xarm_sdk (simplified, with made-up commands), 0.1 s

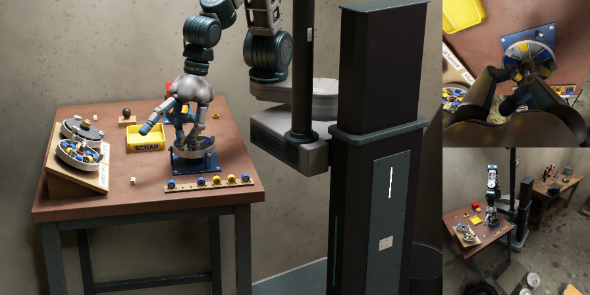R 28 452 81, -4 26 -97, -99 -15 0, 10, tips 0 -14 158, -23 0 98, 0 15 159, -123 0 138. Base. Camera -1363 1110 714, 81 -44 -40, -49 -87 -3
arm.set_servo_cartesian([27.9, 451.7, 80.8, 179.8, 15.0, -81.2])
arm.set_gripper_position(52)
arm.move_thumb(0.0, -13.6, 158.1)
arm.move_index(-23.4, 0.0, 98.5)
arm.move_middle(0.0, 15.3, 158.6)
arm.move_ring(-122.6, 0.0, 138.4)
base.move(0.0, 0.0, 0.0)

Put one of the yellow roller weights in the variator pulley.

arm.set_servo_cartesian([26.8, 451.6, 78.6, 179.9, 15.1, -81.3])
arm.set_gripper_position(0)
arm.move_thumb(0.0, -9.4, 156.2)
arm.move_index(-23.4, 0.0, 99.3)
arm.move_middle(0.0, 8.3, 155.3)
arm.move_ring(-125.7, 0.0, 135.8)
